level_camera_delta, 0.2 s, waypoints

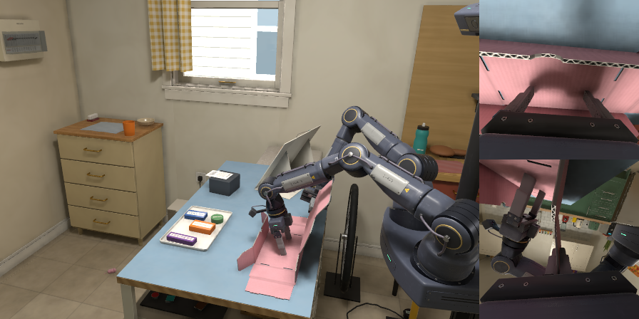R 281 646 1255, -29 0 -96, 92 28 -28, 3. L 179 759 1190, 30 95 -9, 29 0 96, 99. Base. Camera 776, 0 34 94, 100 -1 0

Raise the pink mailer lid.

R498507501500500499497 L491482495501500505501 B500500500
